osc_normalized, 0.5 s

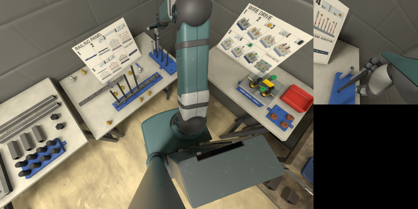R 709 -54 222, 0 0 -100, 99 -11 0, 37, tips 15 21 124, 24 72 126, 7 73 125. Base. Camera -6 157 814, 35 -10 -93, -28 -96 0

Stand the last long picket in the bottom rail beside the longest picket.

[-0.018, 0.075, -0.006, 0.001, 0.000, 0.014, 0.18, 0.000, 0.007, 0.001, -0.004, 0.006, -0.004, 0.000, 0.000, 0.000, 0.000, 0.000, 0.000]
